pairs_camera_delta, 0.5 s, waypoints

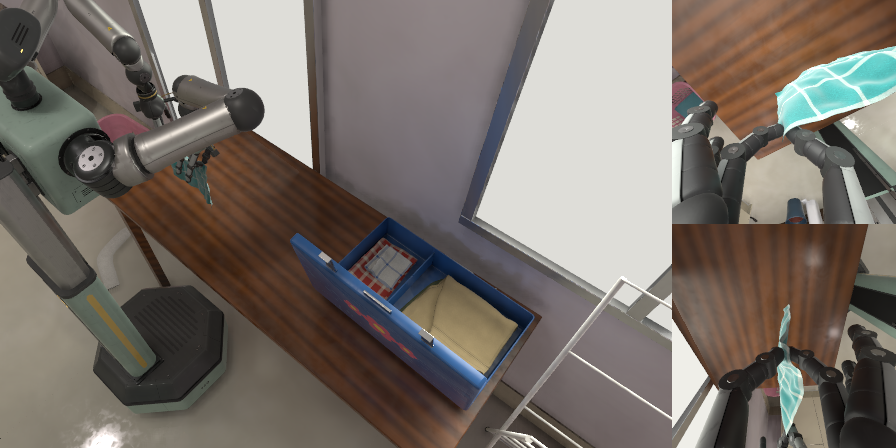R -432 -203 1621, -10 53 84, -64 61 -46, 0, tips 0 -8 146, 23 78 145, 0 8 148, -23 77 145. L -586 -314 1700, 4 61 79, 25 76 -60, 0, tips 0 10 144, 23 -80 144, 0 -7 145, -23 -80 144. Base. Camera 1452, 0 -60 -80

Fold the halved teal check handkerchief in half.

R: position x=+8 y=+8 z=+12 rotation rx=+0.5 ry=-0.4 rz=+0.3 thumb thumb_x=+0 thumb_y=+17 thumb_z=-8 index index_x=+0 index_y=+0 index_z=+0 middle middle_x=+0 middle_y=-25 middle_z=-13 ring ring_x=+0 ring_y=+0 ring_z=+0 | L: position x=+0 y=+3 z=+17 rotation rx=-0.5 ry=+0.2 rz=+0.4 grip=+1 thumb thumb_x=+0 thumb_y=-4 thumb_z=-2 index index_x=+0 index_y=+0 index_z=+0 middle middle_x=+0 middle_y=+5 middle_z=-2 ring ring_x=+0 ring_y=+0 ring_z=+0 | base forward=+0 left=+0 turn_left=+0.0
